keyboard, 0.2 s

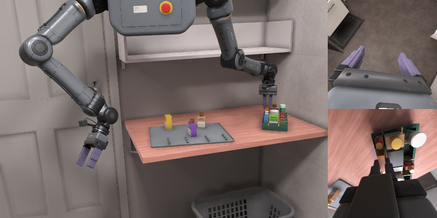R 570 446 1655, 0 100 0, 93 0 -35, 18. L -323 483 1062, -37 74 -56, -62 26 74, 94. Base. Camera 536, -1 25 97, 100 4 0

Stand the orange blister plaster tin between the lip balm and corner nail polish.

R> f3 x2
